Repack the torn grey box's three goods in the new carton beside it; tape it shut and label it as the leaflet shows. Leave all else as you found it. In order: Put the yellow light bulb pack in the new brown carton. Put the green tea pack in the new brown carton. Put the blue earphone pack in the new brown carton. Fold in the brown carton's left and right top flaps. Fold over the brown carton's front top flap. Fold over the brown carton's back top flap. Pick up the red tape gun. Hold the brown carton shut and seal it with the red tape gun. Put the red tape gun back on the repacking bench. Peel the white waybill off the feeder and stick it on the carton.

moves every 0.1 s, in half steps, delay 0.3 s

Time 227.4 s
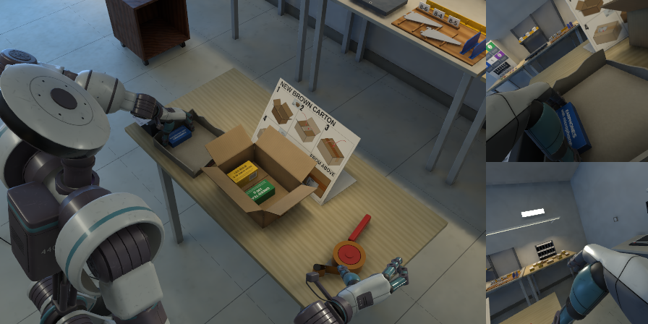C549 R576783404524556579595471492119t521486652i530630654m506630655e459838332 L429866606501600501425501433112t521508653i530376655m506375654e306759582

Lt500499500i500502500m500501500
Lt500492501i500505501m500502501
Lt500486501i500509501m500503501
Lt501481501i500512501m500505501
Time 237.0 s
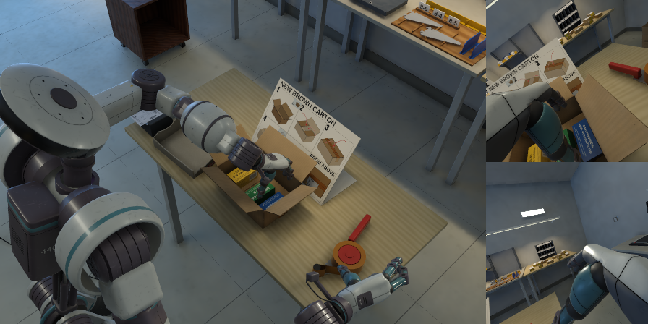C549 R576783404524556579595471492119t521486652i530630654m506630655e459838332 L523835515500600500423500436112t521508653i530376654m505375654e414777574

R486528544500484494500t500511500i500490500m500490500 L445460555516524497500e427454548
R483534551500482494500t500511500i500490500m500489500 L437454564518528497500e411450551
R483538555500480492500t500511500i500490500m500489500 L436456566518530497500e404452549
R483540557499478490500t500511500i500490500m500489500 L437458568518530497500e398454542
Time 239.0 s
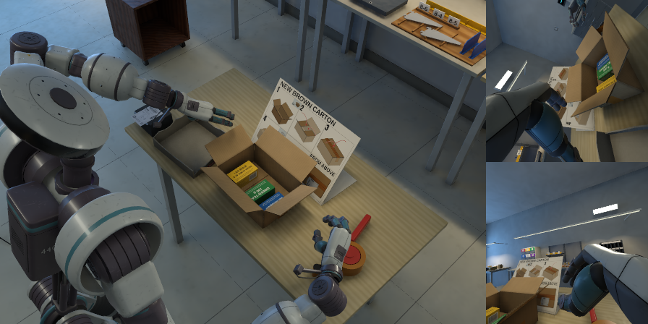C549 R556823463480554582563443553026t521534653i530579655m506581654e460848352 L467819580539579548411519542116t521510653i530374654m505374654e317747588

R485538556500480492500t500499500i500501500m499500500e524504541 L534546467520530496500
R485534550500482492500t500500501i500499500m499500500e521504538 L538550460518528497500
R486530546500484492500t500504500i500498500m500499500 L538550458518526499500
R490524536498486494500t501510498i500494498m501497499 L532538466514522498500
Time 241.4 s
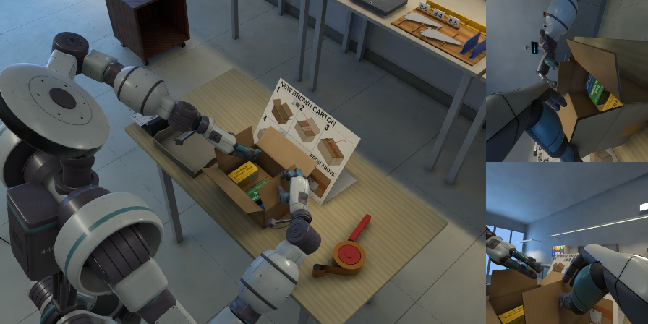C549 R529828512467558574541438567025t521535653i530580655m506580654e465853377 L496824549561564546437505577116t521511653i530374654m505374654e350753594

R500544542i499499499 L519516451
R496534522 L513520451t500498500
R496522507t499498501 L507530452t500497501
R499510502t499497501 L504536455
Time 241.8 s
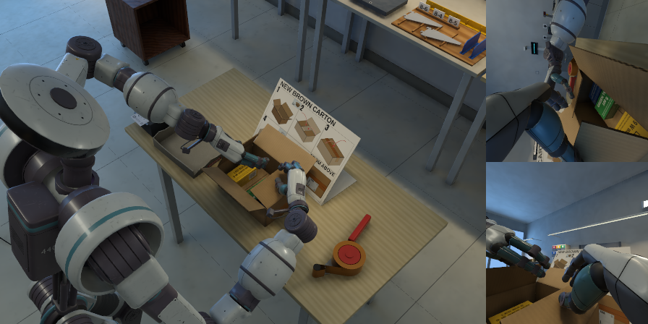C549 R529836525466558574541438567023t522538653i530581655m506580655e465854388 L502824540561564546437505577116t522510653i530374654m505374654e360757594

Rt499496501 L500540463e519536493
Rt499496501 L498544471
Rt499495501 L499540482498500501500t504496501
L501534489
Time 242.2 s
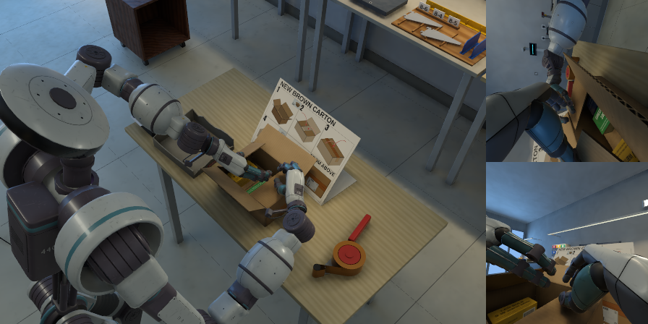C549 R528839527467558574541438567022t522538653i529580654m506580655e463855390 L504831530561564546437505577117t519511652i530374654m505374654e367765592

Rt499495500 L501522496t505498501
Lt505498501
Rt499495500
Lt505499500
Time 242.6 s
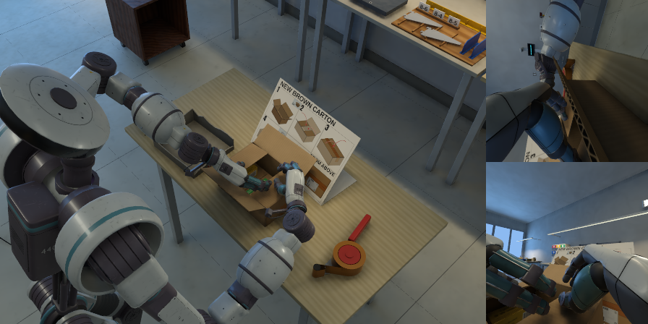C549 R528839527467558574541437567023t522537653i529580654m506580655e463855391 L504838526561564546437505577115t519509653i530374654m505374654e369771591

Rt498495501 Lt505500500
Lt505500500
R501500498
R504486491 L501504502t505501500
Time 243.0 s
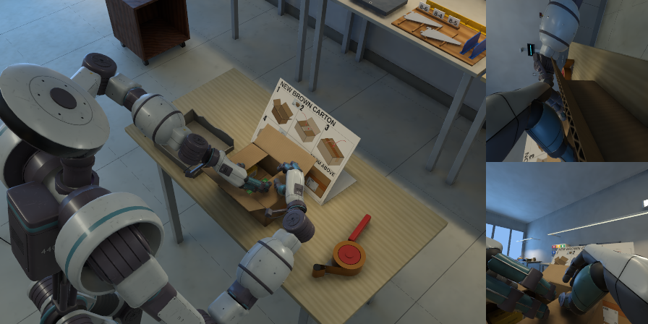C549 R528839527467558575541437567023t522536653i529580654m506580654e463855391 L504839526561564546437505577114t521508653i530374654m505374654e369772590

R508466483 L501510502
R512454484499494496500 L500508500
R512454490495488491500t500501500 Lt504500499
R511468503493482483500t501503500 Li501499500
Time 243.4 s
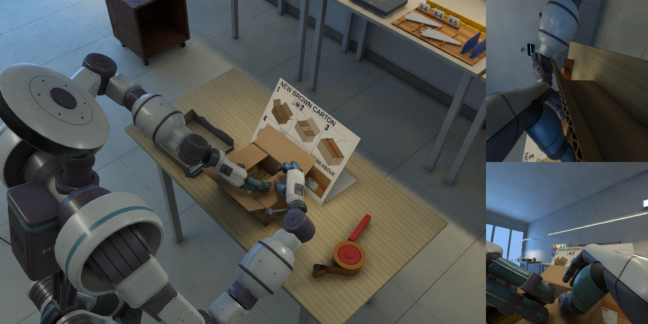C549 R528837526467558575541438567025t521534653i529580654m506580655e463855390 L504839526561564546437505577114t522509653i530374654m505374654e369772590

R511486516490476480500 Lt503499500
R515496529490474480500t501502500 Lt503496501
R519496543490474480500
R525498557489474478500 Li502499500
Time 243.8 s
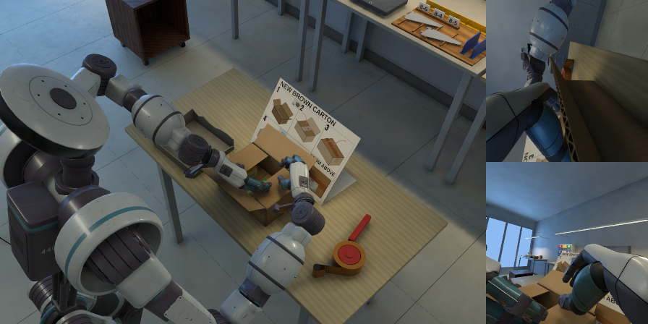C549 R531829525465564569528437572026t521534654i529580654m506580654e473851389 L504839526562564546437505577115t522510652i529374654m505374654e369772590

R531496570489474478500 Lt503496501
R536496581488474479500
R541496590488474479500 Li502500500
R541498592489474478500
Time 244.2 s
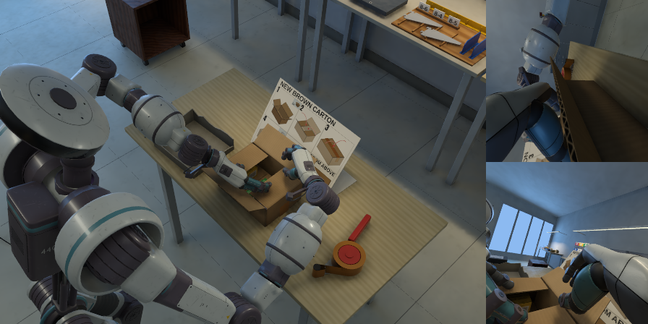C549 R535829534464574556503440580025t521535654i529580654m506580654e489843398 L504839526561564546437505577114t522508653i529374654m505374654e369773590

R537498593489476478500
R535502584489476478500
R530508575489476476500 Lt502498501
R523516558489476476500
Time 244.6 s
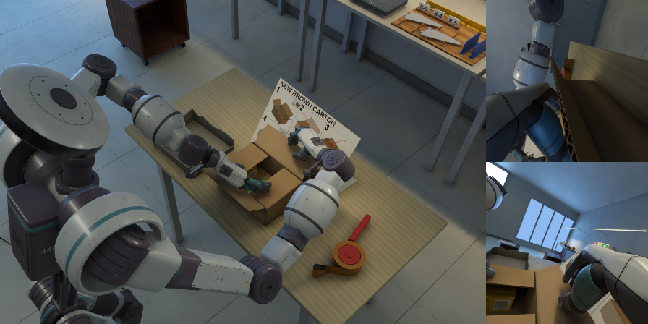C549 R543829553466584543477448582025t522535654i529580654m506580654e505827421 L504839526561564546436506577113t522507653i530374654m505374654e369773590

R517520545489476478500
R511526530489476478500 Lt502498500i502500500
R506530521489476478500
R504526513491482484500
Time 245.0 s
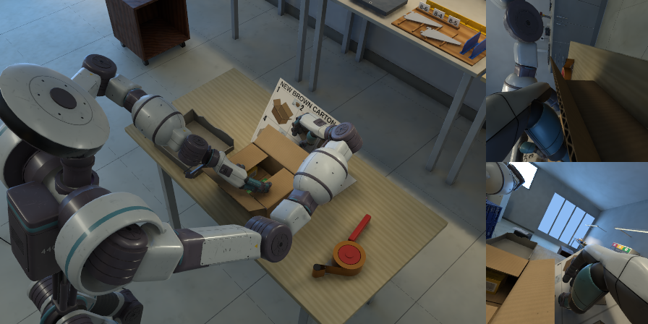C549 R549832567473591530454460579024t522536654i529580654m506580654e513808443 L504839526561564546436506577113t522507653i530374654m505374654e369773590

R503516510494488487500 Li502501501
R502510506m499500500
Lt501498501i502502501
Lt501498500
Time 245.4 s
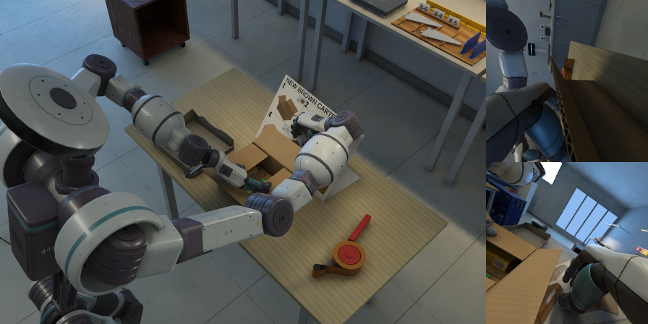C549 R551837571481596521437472573024t522536654i529580654m506580654e514795455 L504839526561564546436506577112t522506653i530374654m505374654e369773590

Lt501499500
R502500499 Lt501498500i501501500
R492498486 Lt502497501
R478494467 Li501500500
R466480456
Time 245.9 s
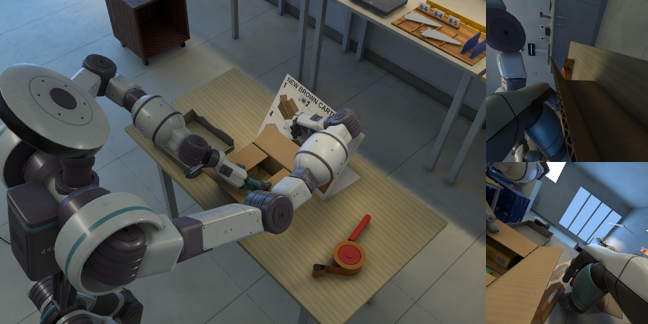C549 R551838571483597520436474572024t522535654i529580654m505580654e514793457 L504839526561564546436506577112t522506653i530375655m505374654e369773590

R462460457500498500500 Lt502499500
R459452460m501500500
R455456461 Li501500500
R450470456i501500500 Lt502498501
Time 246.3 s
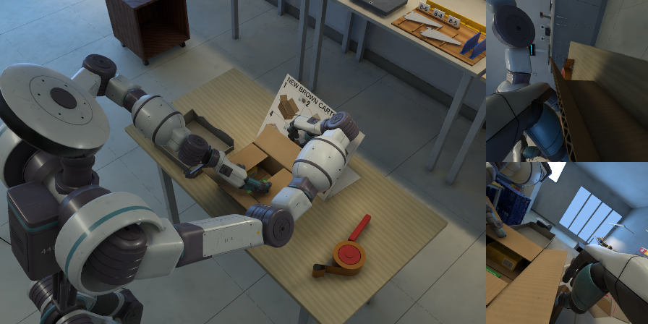C549 R547836565484597520436474572024t522535654i529580654m505580654e514802448 L504839526561564546437506577111t522505653i530374655m505374654e369773590

R446480451 Lt502498501i501500500
R444490450i501500501
R444500450 Lt502499500
R446514451 Lt502500500i501499500
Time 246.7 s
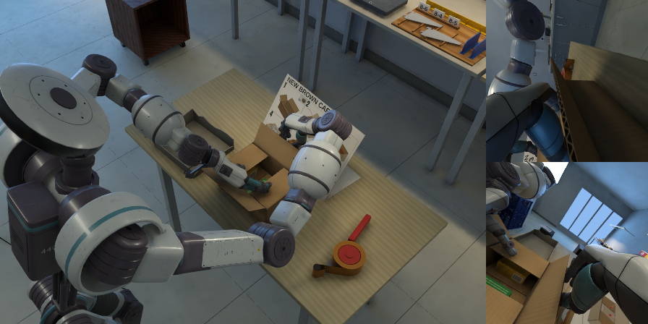C549 R537826557484597520435475572024t522535654i529580654m506580654e514809437 L504839526561564546437506577111t522505653i530374655m505374654e369773590

R449530454i501499500
R457546460
R464556469
R475556480i500500499 Li500499500
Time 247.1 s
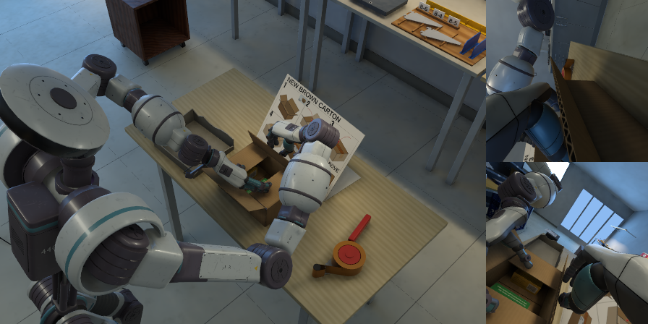C549 R526826546484597520435475572025t522535654i530581655m506580654e512819425 L504839526561564546437506577111t522505653i530374655m505374654e369773590

R486548489t506499500 Lt502500500
R495530497499500502500i499500500 L501504502
Rt506498500
Rt505497501
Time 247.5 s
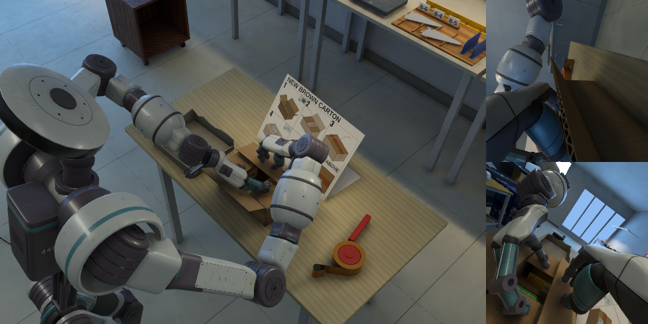C549 R518835539484597520435475572023t517537653i531580655m506580654e507826416 L504839526561564546437506577111t522505653i530374655m505374654e369773590

Rt505496502 Li501498499
Rt505496502
Rt505495502
L501502502t501496502i501496499m500502501
Rt505494501 L495486497t500493501i501500499m500506500
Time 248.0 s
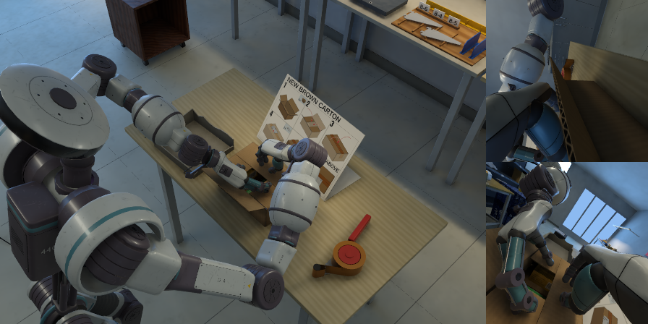C549 R518838538484597519435475572022t521538653i530580655m506580654e506827415 L504839526561564546437506577110t522505653i529375655m505374654e369773590

L488466493t500490500i501504499m500509500
Rt505493501 L477446486498502501500t500492499i500509500m500510500
L468432476496506501500t499493499i500509500m500511500
Rt505493502 L456426469492514500500t499492500i500510500m500511500e468436513
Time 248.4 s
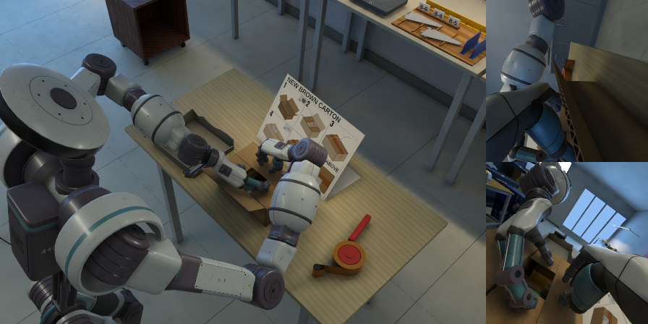C549 R518838538484597519435475572022t521538653i530580655m506580654e506827415 L503837525561564546437506577104t522501654i530376655m505377654e369772590

Rt504493502 L448426463488520501500t500490500i500511500m500511500
L440430457484522503500t500490500i500511500m500511500
Rt503493502 L436436452483524505500t500498500i500511500m500505500
L431448449481528506500t500498500i500504500m500505500
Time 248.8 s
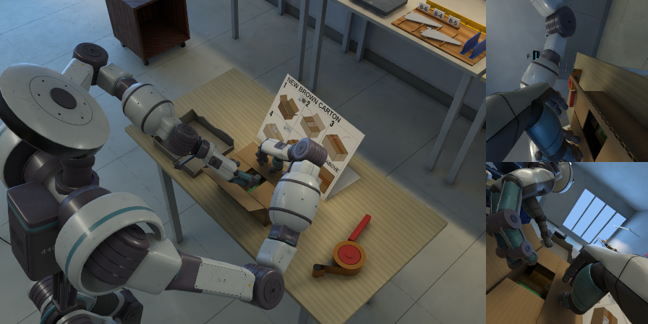C549 R518838538484597519435475572023t522537653i530580655m506580654e506827415 L495823519564566538443509581081t521491653i530388655m505391654e364763593

R500510500t503492502 L428462446480530504500t500498500i500504500m500503500
L425480443478530504500i500503500
L425494441478530504500t500494500i500506500m500502500
Rt503492501 L431502443478532504500t500501500i500501500
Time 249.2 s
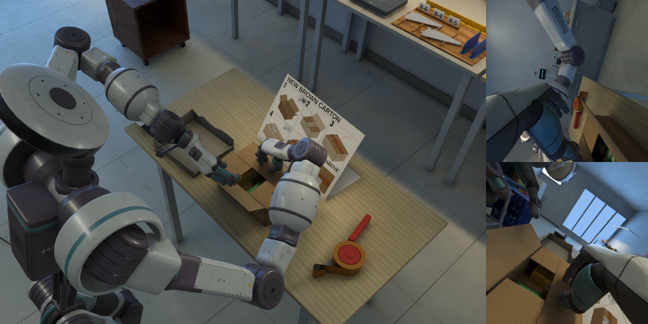C549 R517838538484597519435475572023t522537653i530580655m506580654e506827415 L480811508568571517458518589065t521485653i530399655m506399654e353748595

L437510447479532506500t500501500
Rt502492501 L461526467479530506500t500501500
L489546491481530506500e586434494
Rt502492502 L517564516481530506500e601468496
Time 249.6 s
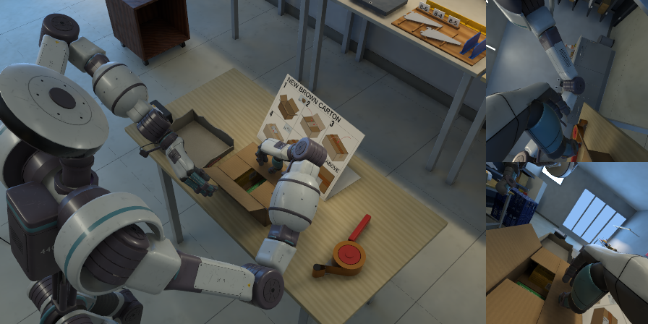C549 R517838538484597519435475572024t522536653i530580655m506580654e506827415 L462809492567573487481533592060t521482653i530402655m506402654e348731594

L536574531483530505500e597514497
L536566531487524506500e571536500
Rt502491502 L528548523491516505500e546540499
L514526513494508502500
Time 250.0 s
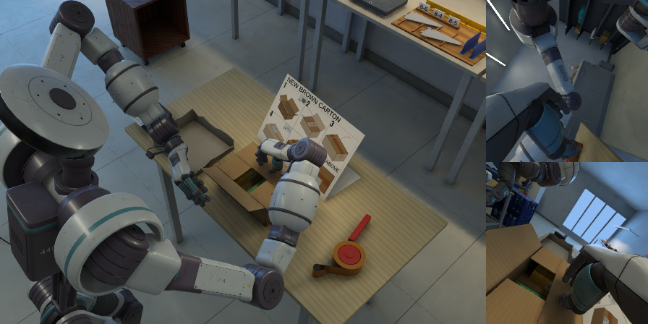C549 R517838538484597519435475572023t522536653i530580655m506580654e506827415 L462819492561572466498545589060t521482653i530401655m506402654e360724594

Rt501490502 L506508505
hold
Rt501491501
Rt501491501
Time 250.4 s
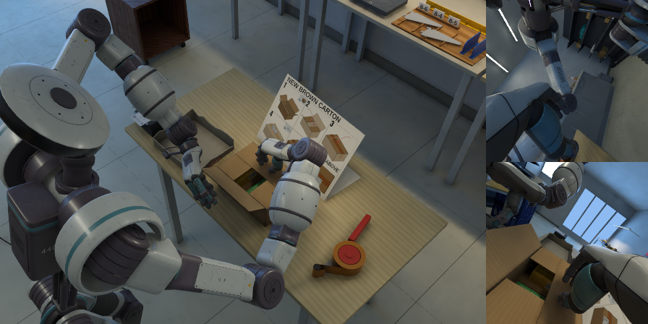C549 R517838538484597519435475572024t523536653i530580655m506580654e506827415 L467827496555570455506551586060t521482653i530402655m506402654e371731594

hold
hold
L503502503
Rt500491502
hold
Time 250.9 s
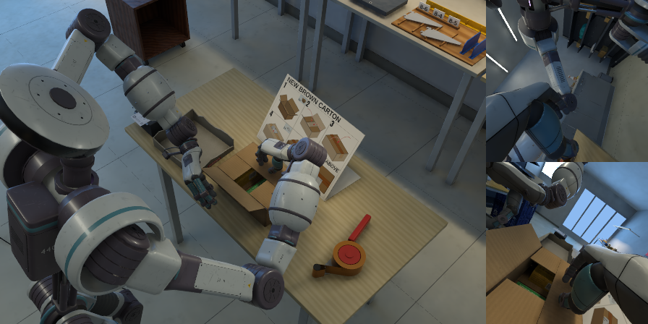C549 R517838538484597519435475572024t522536653i530580655m506580654e506827415 L467828496555570455506550586060t521482653i530402655m506402654e371731594

hold
Rt500490501 L515506515e502512499
L529506529e499518502
L537486535e492512502
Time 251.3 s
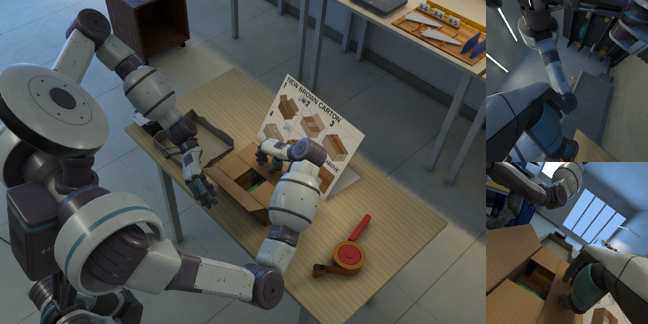C549 R517838538484597519435475572024t522536653i530580655m506580654e506827415 L467828496555570455506550586060t521482653i530402655m506402654e372731594

L539464534e484502503
L544456537t499501500e486502502
Rt500491502 L547466539e494510502
L553476545e510504499
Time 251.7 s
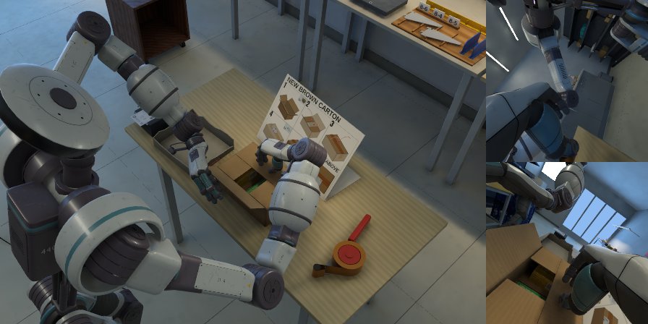C549 R517838538484597519435475572024t522536653i530580655m506580654e506827415 L473826502555570455506550586059t522481653i530401655m506402654e371734594

L556484548
L555500546t498502500
L555512545
L552526541t497502499
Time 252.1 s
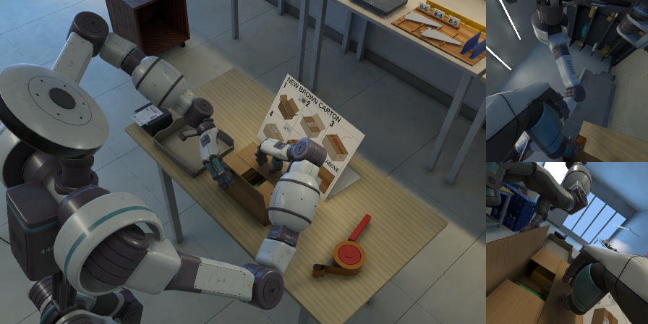C549 R517838538484597519435475572025t521535653i530580655m506580654e506827415 L483819511555571455506550586059t523481653i530401655m506402654e370734594

L546540537
L536552529
L527558521t497505500e531532493
L517554514e526528495
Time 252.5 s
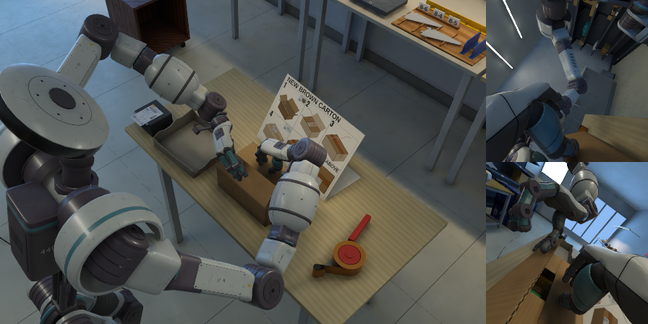C549 R517838538484597519435475572024t521536653i530580655m506580654e506827415 L494822520555571455506550586058t523480653i530401655m506402654e378736593

L510542505t498507501
L504528501t498508501
Rt501491502 Lt499508501
Lt501508501
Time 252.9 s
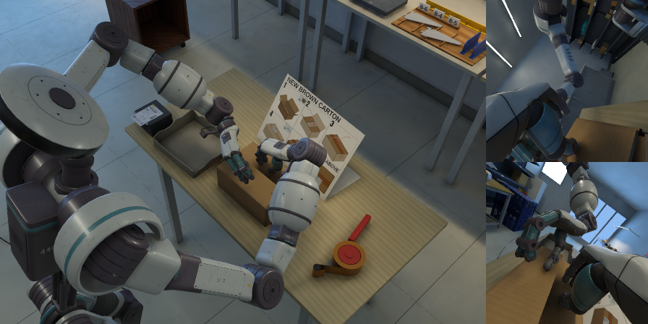C549 R517838538484597519435475572024t521536653i530580655m506580654e506827415 L498832524555571455506550586056t520478652i530401655m506402654e385742592

Lt502508501
Lt503508501
hold
R502508501t501489502i500502500m500501500 L501502502t504509500
R502490501t501485501i500505500m500505500 L501482502
R502470501t501480501i500508500m500508500 L501458502t504508500
